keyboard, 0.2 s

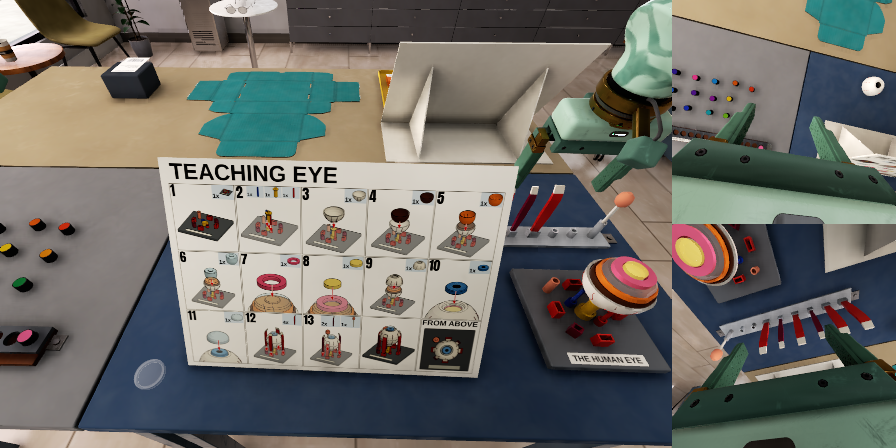R 325 296 356, 3 99 17, -100 1 8, 108. L -424 148 354, 0 91 42, 100 2 -3, 77. Base. Camera 487, 0 74 67, 100 0 0

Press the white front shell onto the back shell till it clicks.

R> a18 w14 k3 q17
